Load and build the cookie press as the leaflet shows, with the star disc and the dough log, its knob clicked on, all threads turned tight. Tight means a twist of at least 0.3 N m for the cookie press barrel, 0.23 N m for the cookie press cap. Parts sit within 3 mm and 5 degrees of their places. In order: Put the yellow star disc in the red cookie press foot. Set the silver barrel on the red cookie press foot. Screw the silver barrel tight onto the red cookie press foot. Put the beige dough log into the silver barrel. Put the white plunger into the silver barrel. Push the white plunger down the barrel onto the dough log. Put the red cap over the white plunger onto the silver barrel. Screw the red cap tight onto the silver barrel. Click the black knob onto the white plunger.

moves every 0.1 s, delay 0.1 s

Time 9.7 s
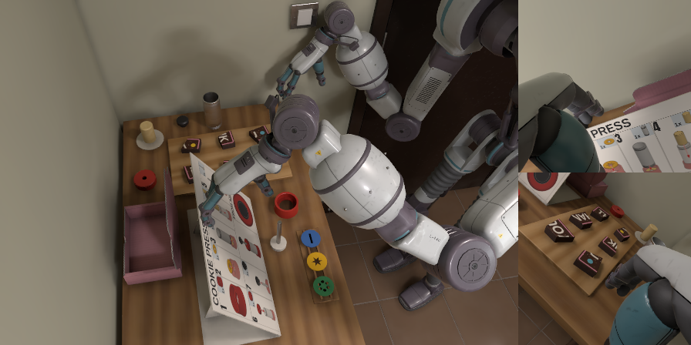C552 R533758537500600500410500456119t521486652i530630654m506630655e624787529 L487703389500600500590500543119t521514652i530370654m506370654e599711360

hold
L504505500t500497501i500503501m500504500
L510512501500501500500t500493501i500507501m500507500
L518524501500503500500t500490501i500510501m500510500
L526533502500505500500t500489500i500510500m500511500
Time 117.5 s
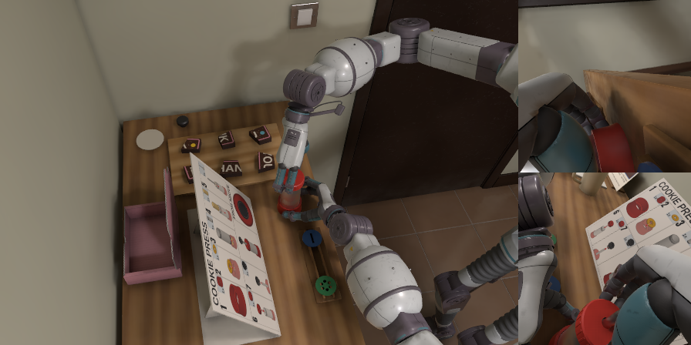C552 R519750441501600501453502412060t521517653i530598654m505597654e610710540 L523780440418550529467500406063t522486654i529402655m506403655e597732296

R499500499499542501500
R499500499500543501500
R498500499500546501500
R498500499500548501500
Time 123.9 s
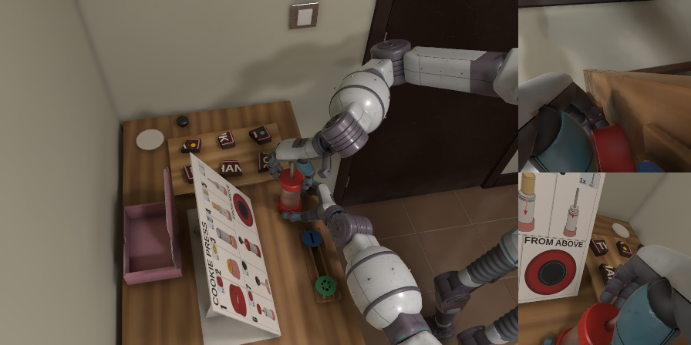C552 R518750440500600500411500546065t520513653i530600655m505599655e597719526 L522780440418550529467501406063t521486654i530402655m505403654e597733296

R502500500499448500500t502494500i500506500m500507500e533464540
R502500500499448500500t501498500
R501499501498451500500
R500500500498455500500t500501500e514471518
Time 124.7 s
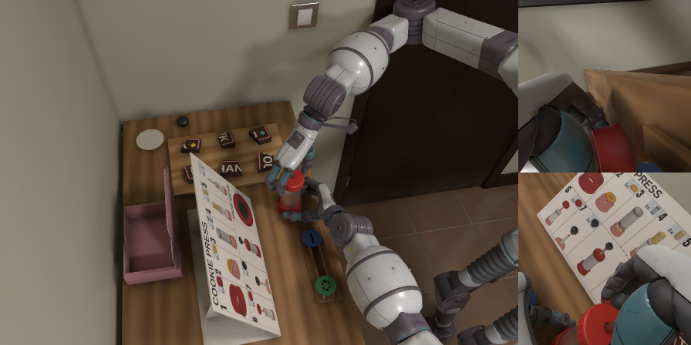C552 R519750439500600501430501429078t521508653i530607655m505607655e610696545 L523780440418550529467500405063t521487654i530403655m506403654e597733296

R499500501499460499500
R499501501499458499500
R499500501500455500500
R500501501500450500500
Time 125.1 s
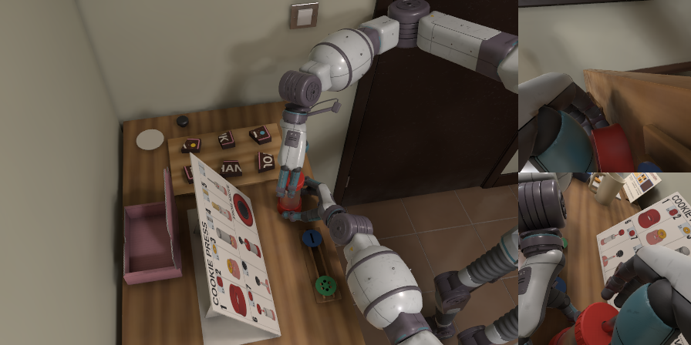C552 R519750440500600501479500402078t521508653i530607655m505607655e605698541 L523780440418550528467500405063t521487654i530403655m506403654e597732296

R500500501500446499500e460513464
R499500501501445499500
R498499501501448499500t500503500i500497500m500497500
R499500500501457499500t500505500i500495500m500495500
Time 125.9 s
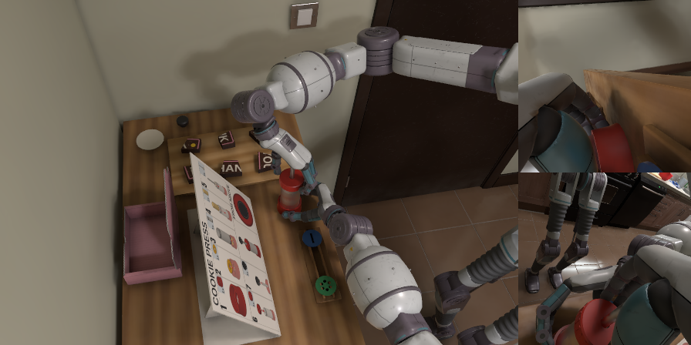C552 R519750440500600500582500443068t521513653i530601655m505602655e581704518 L523780440418550529467501405063t521487654i530403655m506403654e597733296

Rt500499500i500499500m500495500
Rm500495500
R499500500500501500500t500503500i500498500m500499500
R499500500500509500500t501514499i500492499m500497499
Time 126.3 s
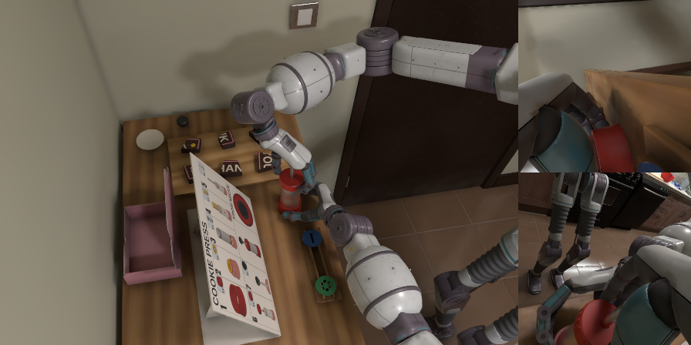C552 R520750440500600500582500443064t521513653i530599655m505596655e581704518 L522780440418550529467500405063t521486654i530403655m506403654e597733296

R500500500500521500500t501524497i500485498m501493498
R501500500500536500500t502526496i500482497m501490497
R501500499499548500500t502527496i499481498m500489498e535495535
R501500499499554501500m500489498
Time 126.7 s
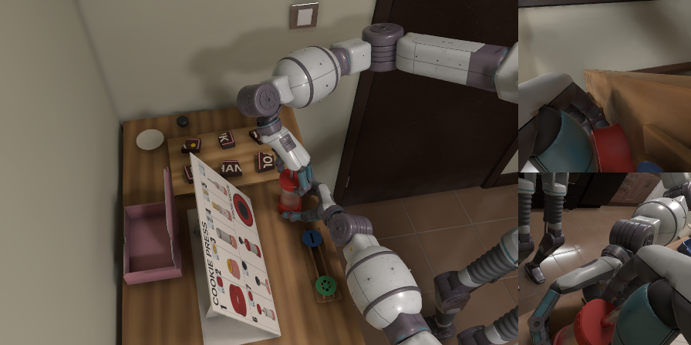C552 R519750440500600501557501418060t521516653i531598654m506596654e586705523 L522780440418550529467501406063t521487654i530403655m506403654e597732296

R501500499499555501500m500490498
R501500498499551501500
R501500498498547501500e533483529
R500500498498544501500
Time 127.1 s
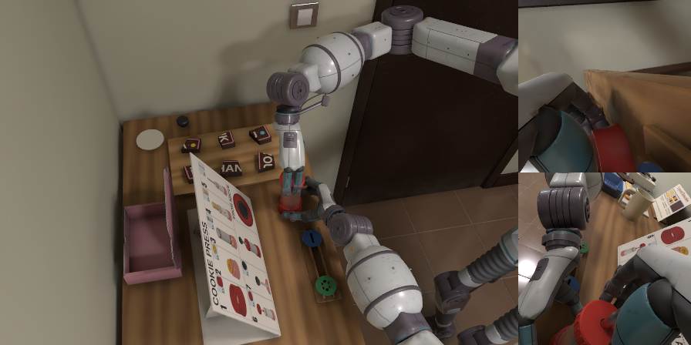C552 R519750440501600502479502402060t521515653i530596655m505595654e604699540 L523780440418550529467501406063t521487654i530403655m506403654e597732296

R500500498499541501500
R500500497499539501500
R500500497499538501500
R500500497499538501500t504529495i500484497
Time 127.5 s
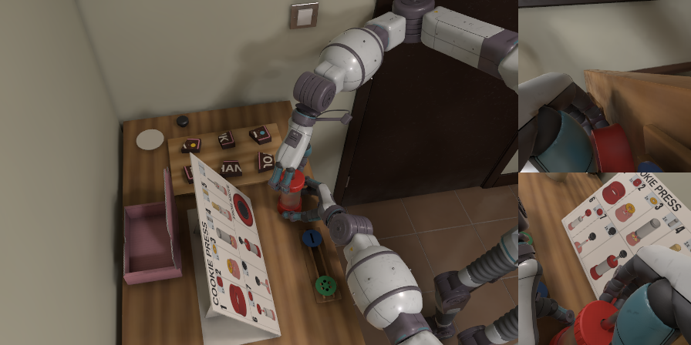C552 R519750440501600500430501429060t519515653i530596655m505595654e610695545 L523780440418550529467501406063t522487654i530403655m506404654e597732295

R499500498500538501500
R499500498500540501500
R499500498500543501500
R499500498500547501500t506529496
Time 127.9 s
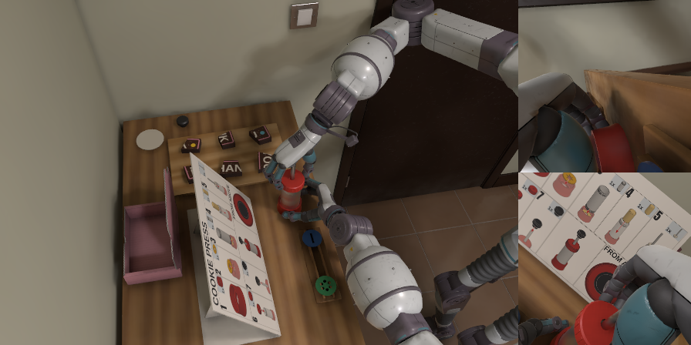C552 R519750440501600500405501469060t519515653i530596655m505595654e610697544 L523780440418550529467501406063t522487654i529403655m505404654e597732295

R498500498500551500500
R498500498501551500500
R498500498501544500500
R499499498502532500500t504519498i499489499m500494499
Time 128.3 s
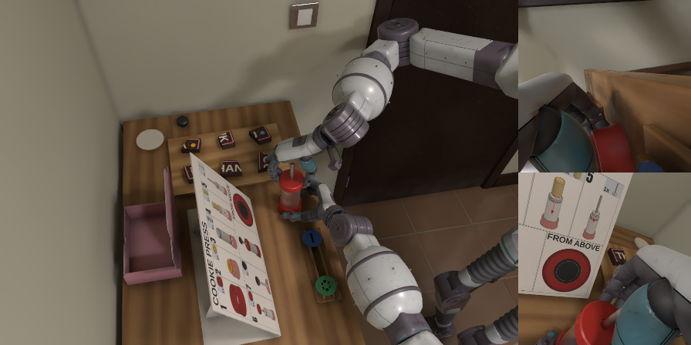C552 R519750440500600498407501537060t519515653i530596655m505595654e600709534 L522780440418550529467501406063t522487654i529403655m505404654e597732295

R499500498502518500500t501504500i500497500m500499500
Rt500499500i500501500m500501500
R499500499
R500500499500496500500t501500500i500501500
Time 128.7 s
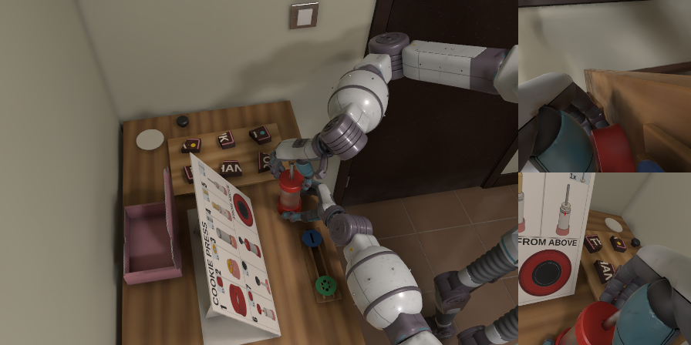C552 R519750440500600500418500557064t518513653i530598655m505597655e594715525 L522780440418550529467501405063t522487654i530403655m505404654e597732295

R500500499500486500500t501500500m501500500
R500500499500474500500t501497500i500504500m500503500e516482523
R501501499500461500500t502494500i500508500m501509500
R502501500500453500500t502494500i500508500m501512499
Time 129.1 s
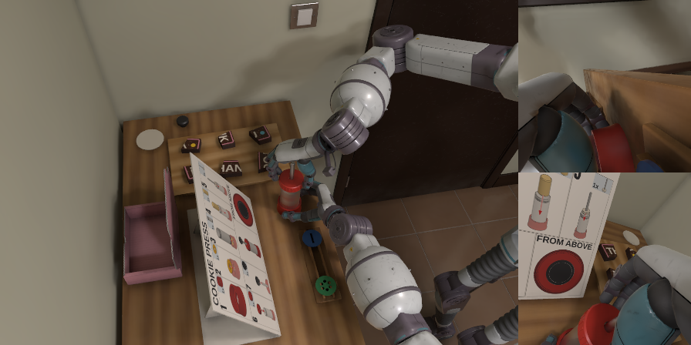C552 R518750439500600500406500535068t519511653i530600655m505599655e597712530 L522780440418550529467501405063t521487654i530403655m505404654e597733296

R502499501499450500500t501497500m501507500
R501499501499451500500t501501500m500502500
R501500500498454500500e520475519
R500501500498458500500
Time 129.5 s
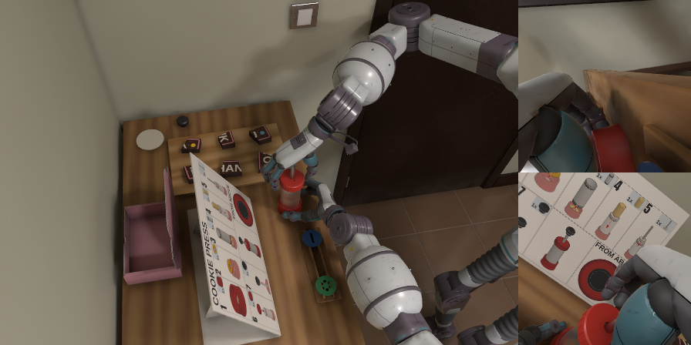C552 R519750439500600502406501467079t521508653i530607655m506608655e608701542 L523780440418550528467500405063t521487654i530403655m506404654e597733296

R500500501498460500500e505483507
R500501501499462499500
R500499501499463499500
R500500501499462499500
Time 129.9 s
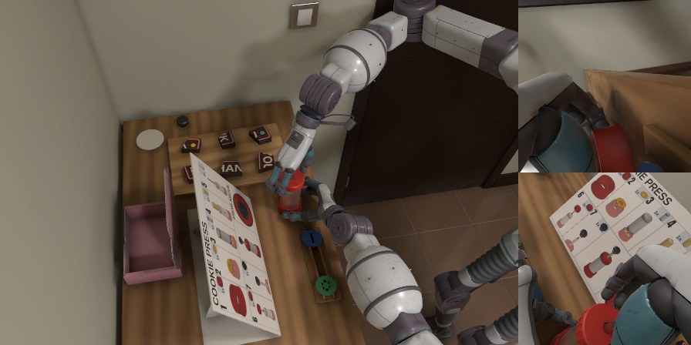C552 R519750439500600501437501422078t521508653i530607655m506608655e610695545 L523780440418550529467500405063t521487654i530403655m506404654e597732296

R500501501499461500500
R499501501499459499500
R499500501500455499500
R499500501500450499500e464513470
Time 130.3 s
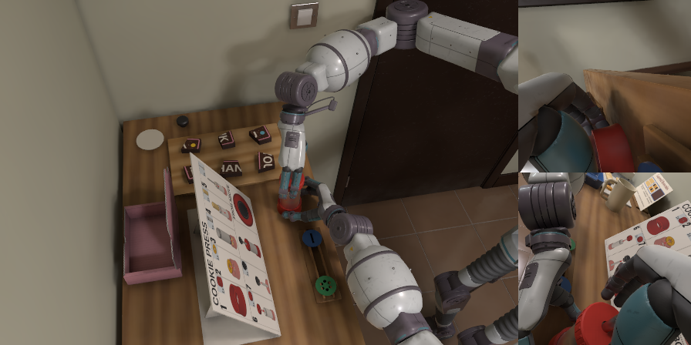C552 R519750440499600500488500401078t521509653i530607655m506608655e604698541 L523780440418550528467500405063t521487654i530403655m506404654e597732296

R500501501501448499500
R499500501501450499500t500503500i500499500m500498500
R499499500501458499500t500505500i500496500m500495500
R499500500501468499500t500505500m500495500 Lt502471496
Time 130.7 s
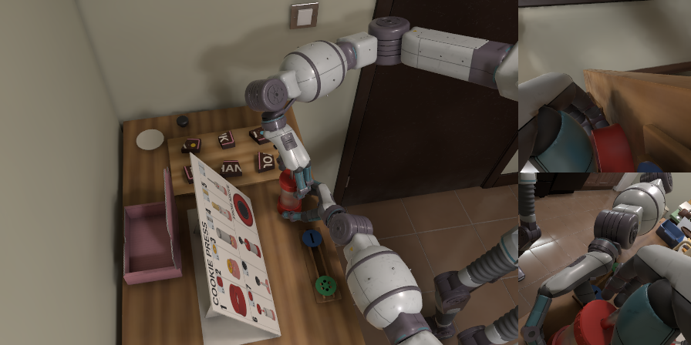C552 R519750440499600499555500416076t521510653i530606655m506607655e591703528 L522780440418550529467500405063t521487654i530403655m506404654e597733296

R500500501501482499500t500505500i500496500m500495500
Rt500504500i500496500m500495500
Rt500504500i500496500m500495500
Rt500499500i500496500m500495500
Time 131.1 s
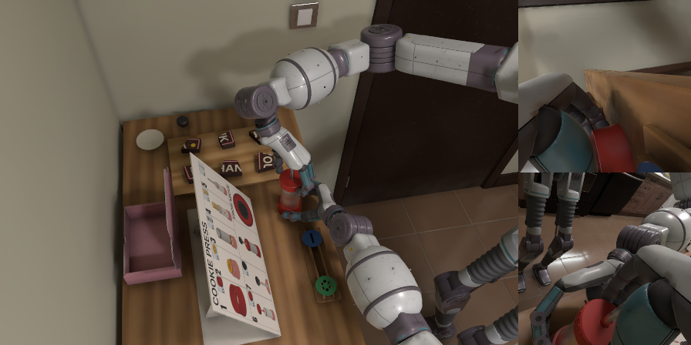C552 R519750440500600499572500430065t522515653i530601655m506600655e585704521 L523780440418550529467500406063t522487654i530403655m506404654e597732296

R500500500501503500500i500500499m500495500
R500500499501512500500i500501500m500494500e507496509
R500500500500524500500t500501500i500499500m500499500
R501501500500537500500t501512500i500492500m500498499
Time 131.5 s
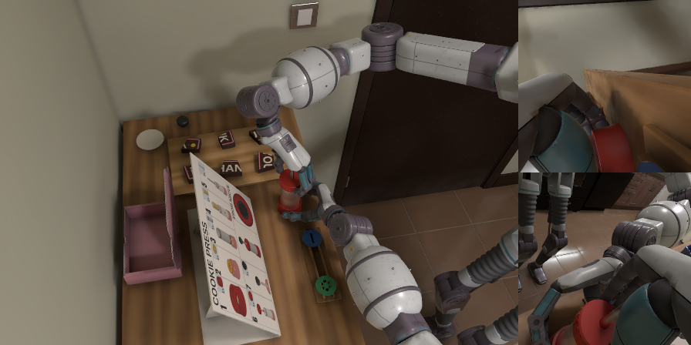C552 R519750440500600501564501423064t521513653i530601655m506595655e585704522 L522780440418550529467501406063t522487654i530403655m506404654e597732296

R501501501499546500500t502523497i500486498m500495498
R501501500499550500500t503529496i500484498m500492498e538487536
R501501499499550500500
R501500498499546501500t504528496i499483498m500491498
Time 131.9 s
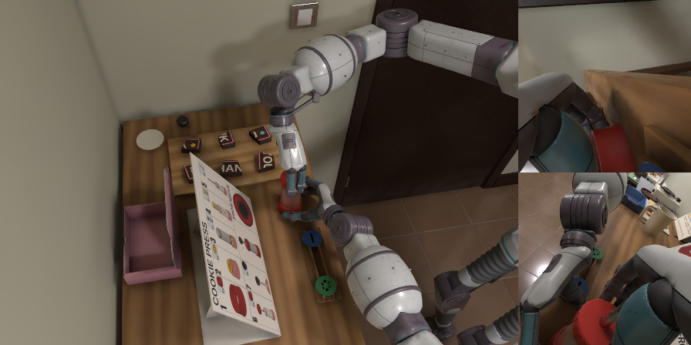C552 R519750440501600502506502400059t520516653i530597655m506595654e597701534 L523780440418550529467500406063t522487654i530403655m506404654e597732296

R501501498498543501500i499483497
R500501498498540501500
R500501498499539501500
R500500498499538501500e513502507
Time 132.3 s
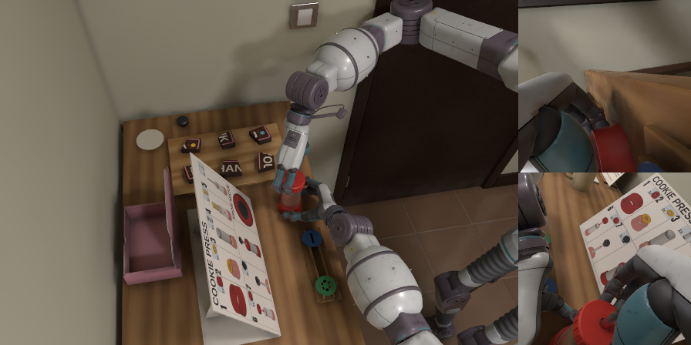C552 R519750440501600501449502414059t518515653i530596654m505594654e607696543 L523780440418550529467501406063t522487654i530403655m506404654e597732295

R500500498499540501500t508529496e510517501
R499500498499542501500
R499500498499540502500
R498499498500535502500t514529496
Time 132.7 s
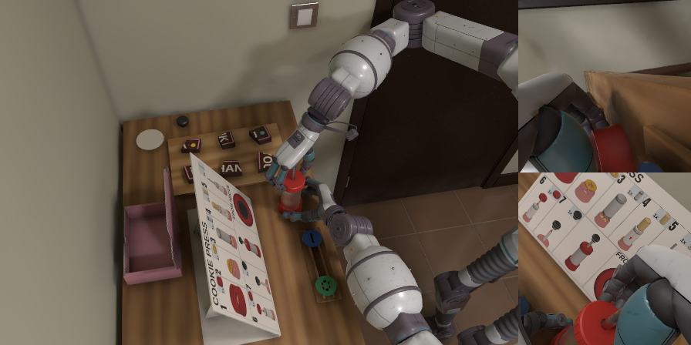C552 R519750440501600500409501459058t512516652i531596654m506594654e611701544 L523780440419550530466501406063t521487654i530404654m506404653e596731295

R498499499500526501500
Rt520529496
R499500500500506501500
Rt522529496
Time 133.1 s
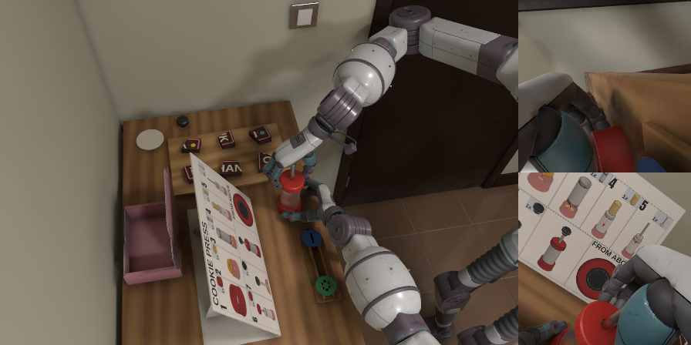C552 R519750440501600500402501478058t511516652i532596654m506595654e609704542 L523780440419550531465501406063t520488654i530404654m506404653e596730295

Lt505471496i499513498m500507499
Rt511515499i498492499m500495499 Lt503485499i500507500m500504500
Rt499500500i500499500m500500501 Lt500499500i500500501m500501500
R499500499t499500500i500501500m500501500 Lt500501500i500499500m500499500
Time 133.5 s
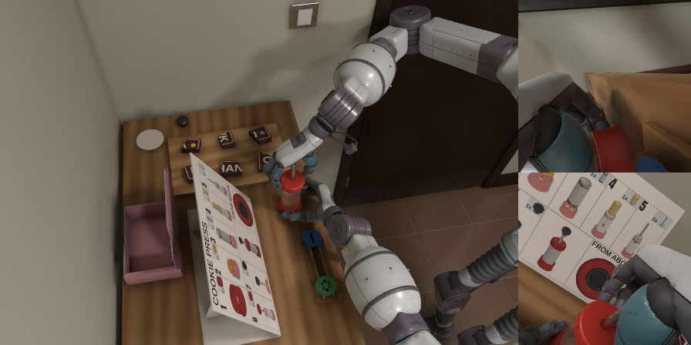C552 R519750440500600500402500478059t513515652i532596654m505594654e609704542 L523780440419550531465501406064t520488654i530404654m506404654e595730295

R499500499500503500500t499500500m500501500
Rt501500500i500501500m500501499 Li500499500m500499500
Rt501500500i500501500m500502500 Lt501500500m500498500
R500494500t502496500i500505500m500506500 Lt501503500i500495500m500495500
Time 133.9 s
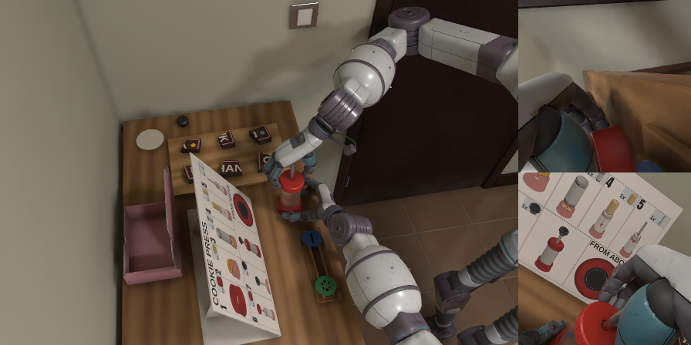C552 R519750440500600500402500481063t510513652i532598655m505596654e608704541 L522780440418550529467500406068t519491653i530402655m506403654e596732296

R501484500t507493501i499508500m500510500 Lt502506500i500489500m500490501
R500470500t511492501i498508500m500509500 Lt502508500i500487500m500488501
R500457500t508497501 Lt501507500i500489500m500488501
R499448501501500500500t504501500 Lt501503500
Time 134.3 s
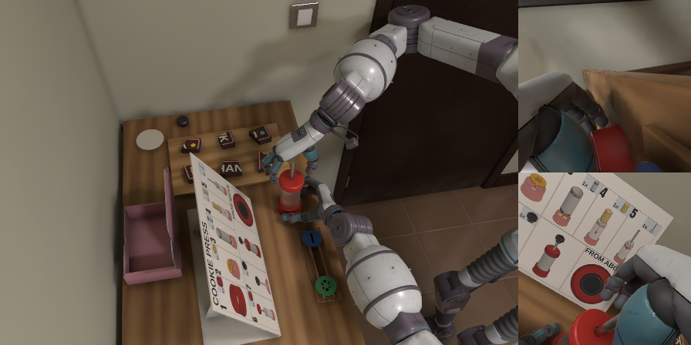C552 R519739439500600499402500481080t520506653i530606655m505607655e607701541 L522780440418550528467500406089t521498654i530388655m506390655e597732296

R497447504 Lm500496500
R487460513502500500500t501504500i500496500m501496500 Lt500499500
R473482526503500500500t501506500i500492500m501493500
R463501535503500500500t501509500i500495500m500494500
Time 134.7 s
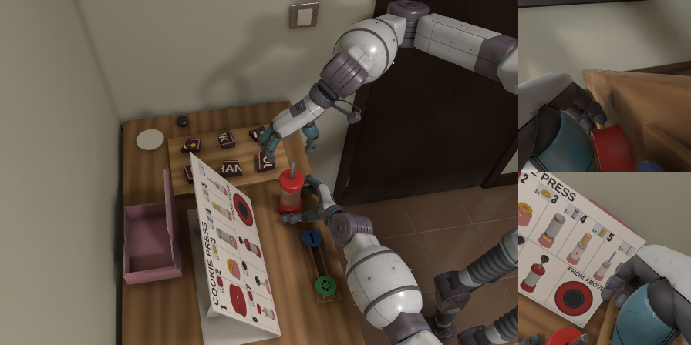C552 R515723443500600501402500481075t521509653i530605655m506605655e604697540 L523780440418550528467500405092t521499654i530386655m506386655e597732296

R459511539503500500500t500505500i500495500m500495500
R460514538504500501500t500504500i500496500m500495500e501498501
R461516537504500501500t500504500e500499500
R461516537504500502500e498501498
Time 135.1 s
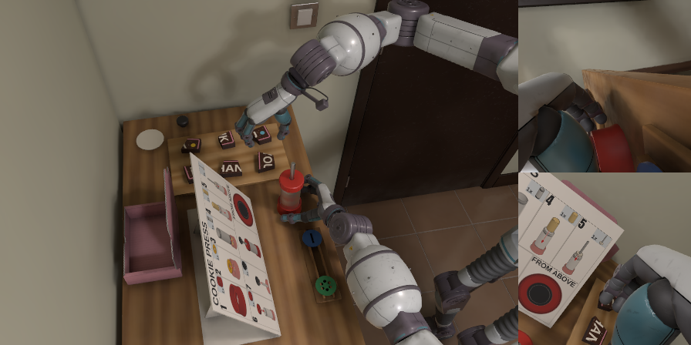C552 R499727459500600506402501481061t521516653i530598655m506598655e604696541 L522780440418550528467500405092t521499654i530386655m506386655e597732296

R461519537504500502500i500497500m500499500e496504497
R461520537504500502500t500510499i500492499m500496499
R461520537504500501500t500499500i500499500m500499500
R461519537504500502500t500499500i500503500m500501500
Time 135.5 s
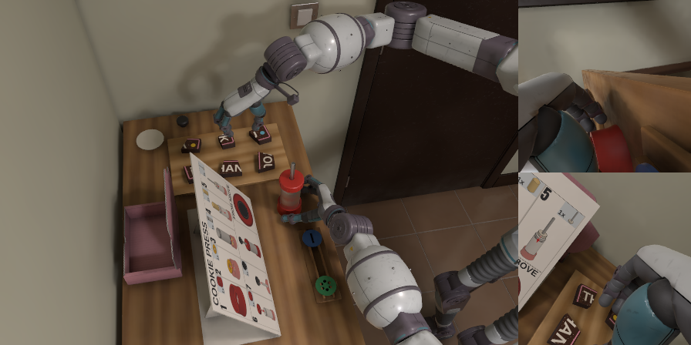C552 R483734474499599511402501481049t522523653i530592654m506594654e602698539 L523781440418550528467500405092t521499654i530386655m506386655e597733296

R461521537504500502500
R461521537504500502500i500502500
R461521537504500502500
R462522536504500502500
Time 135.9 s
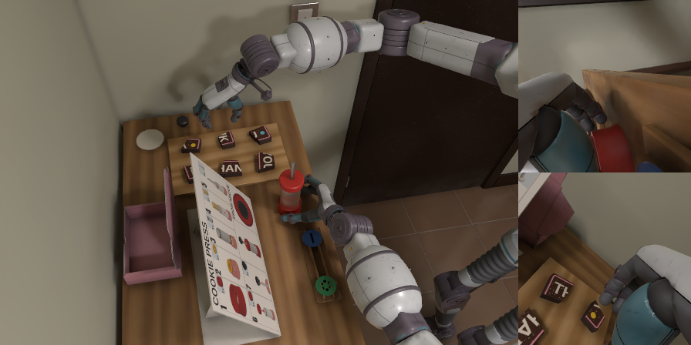C552 R467742489498599516402501481056t521520653i530596654m506596654e597701535 L522780440418550528467500405092t521499654i530386655m506386655e597733296

R462523536504501502500
R462523536504501502500e480504480
R462524535504500502500e478503478
R462524535505500502500e476503475
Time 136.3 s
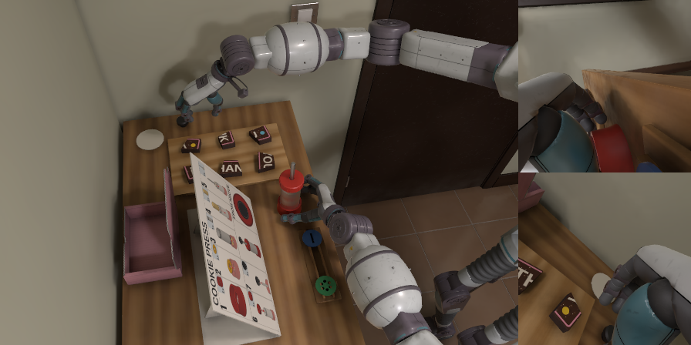C552 R452751504497598520402501482056t521520653i530596654m506596654e590704527 L522780440418550528467500405092t521499654i530386655m506386655e597733296

R463528535505500502500e473505470
R464528533505500502500e471503466
R465529531504500502500e469500460
R473533524504500501500e471500461
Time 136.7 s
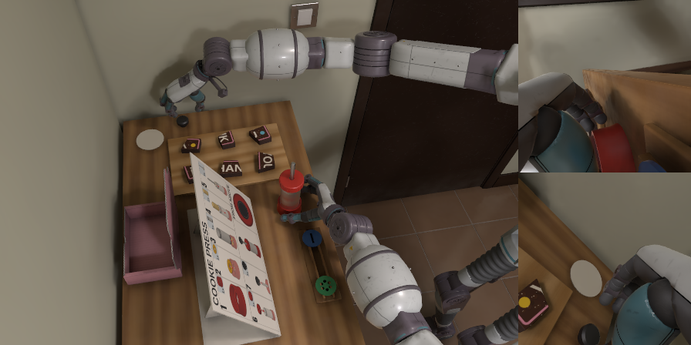C552 R437762518496597525402501481056t521520653i530596654m506596654e579704515 L522780440418550528467500405092t521499654i530386655m506386655e597732296

R484530514e481502471
R493522506503500502500e492504484
R498511502e499504494
R500503501501500501500e500502499
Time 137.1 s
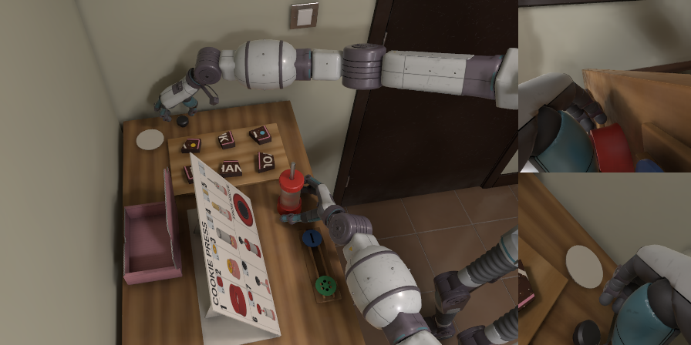C552 R431772524495596528402500481056t521520653i530596654m506596654e570705502 L522780440418550528467500405092t521499654i530386655m506386655e597732296

hold
hold
hold
hold
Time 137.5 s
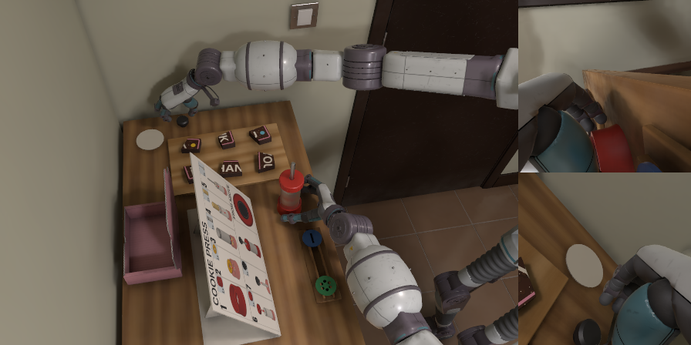C552 R431773524495596529402500481056t521520653i530596654m506596654e570705502 L522780440418550528467500405092t521499654i530386655m506386655e597732296

R500500500
hold
R499500500
hold
hold
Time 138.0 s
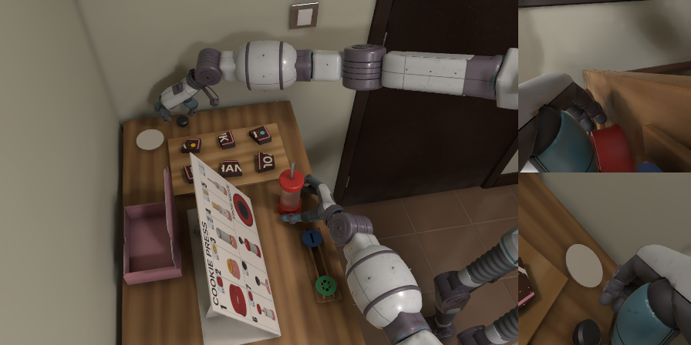C552 R431773524495596529402500482056t521520653i530596654m506596654e570705501 L522780440418550528467500405092t521499654i530386655m506386655e597732296

R502507503
R504514506t500502500i500499500m500498500
R503521505t500505500i500495500m500495500
R501520502t500508500i500492500m500492500
